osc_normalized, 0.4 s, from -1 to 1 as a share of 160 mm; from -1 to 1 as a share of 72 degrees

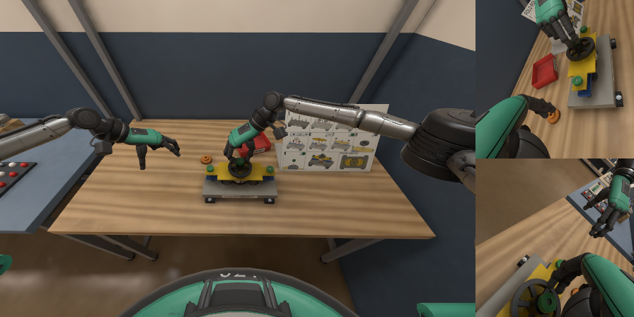R 464 -10 183, -1 -3 -100, -16 99 -2, 35, tips 15 21 124, 24 71 125, 7 71 125, -10 40 64, -22 39 58. L 449 265 195, 0 0 -100, -56 83 0, 96, tips 15 12 123, 24 -105 124, 6 -106 125, -10 -40 66, -22 -39 60. Base. Head 0 47. Camera 90 -1 605, 66 0 -75, 0 -100 0

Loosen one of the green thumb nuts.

[-0.003, -0.002, -0.002, -0.003, -0.005, -0.490, 0.27, 0.000, 0.000, 0.000, 0.000, 0.000, 0.000, 0.000, 0.000, 0.000, 0.001, 0.001, 0.008, 0.000, 0.000, 0.000, 0.000, 0.000, 0.000, 0.000, 0.000, 0.000, -1.00, 0.000, 0.000, 0.000, 0.000, 0.000, 0.000, 0.000, 0.000, 0.000, 0.000, 0.000, 0.000, 0.000, 0.000, 0.000, 0.000, 0.000, 0.000, 0.000, 0.000]
